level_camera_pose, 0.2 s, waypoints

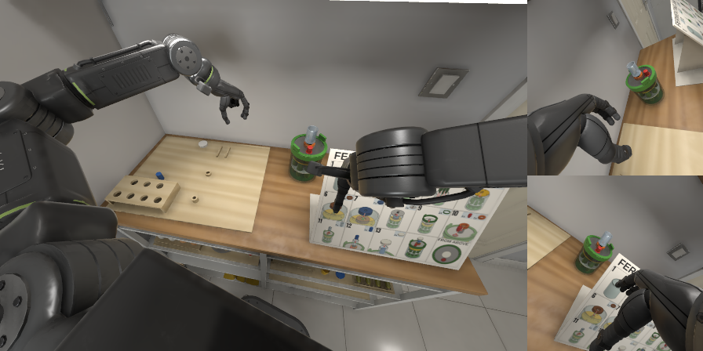R 169 317 228, 0 100 0, 41 0 91, 81, tips 13 -10 103, 18 89 104, 3 90 105, -11 90 102, -24 88 86. L -85 292 481, 2 100 -1, -83 1 -56, 42, tips 13 -12 104, 20 -66 105, 5 -66 105, -8 -34 55, -18 -33 50. Base. Head 24 49. Camera 1423, 0 76 65, 100 0 0
R542579307500600500541500591081t500500500i500500500m500500500r500500500l500500500 L479573370502600499417501444042t500500500i500500500m500500500r500500500l500500500 B500500500 E500500

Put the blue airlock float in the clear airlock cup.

L460576369501600499417500444042i500499500m500499500r500500501
